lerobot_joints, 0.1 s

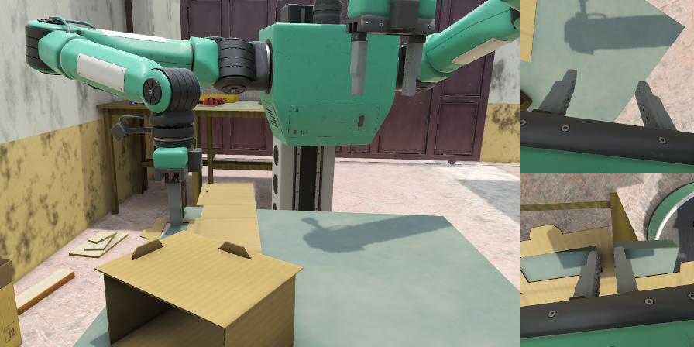R joints 115 77 -124 123 -91 78 -37, 450 -396 13, 1 1 -100, -99 14 -1, 17. L joints 108 4 -88 77 -72 97 -103, 568 -93 232, -1 -1 -100, -4 100 -1, 70. Torso joints 553. Camera 1132 -382 254, -95 18 -24, 19 98 1
{"right_j1.pos": 114.7, "right_j2.pos": 76.6, "right_j3.pos": -124.4, "right_j4.pos": 122.9, "right_j5.pos": -91.2, "right_j6.pos": 77.7, "right_j7.pos": -37.5, "right_grip.pos": 16, "left_j1.pos": 108.1, "left_j2.pos": 4.2, "left_j3.pos": -87.6, "left_j4.pos": 77.2, "left_j5.pos": -72.5, "left_j6.pos": 96.9, "left_j7.pos": -103.3, "left_grip.pos": 64, "t1.pos": 553.5}

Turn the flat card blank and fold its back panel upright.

{"right_j1.pos": 114.4, "right_j2.pos": 71.1, "right_j3.pos": -124.5, "right_j4.pos": 123.2, "right_j5.pos": -93.7, "right_j6.pos": 81.1, "right_j7.pos": -36.3, "right_grip.pos": 13, "left_j1.pos": 106.2, "left_j2.pos": 6.0, "left_j3.pos": -87.4, "left_j4.pos": 77.4, "left_j5.pos": -71.0, "left_j6.pos": 95.5, "left_j7.pos": -98.7, "left_grip.pos": 27, "t1.pos": 553.4}
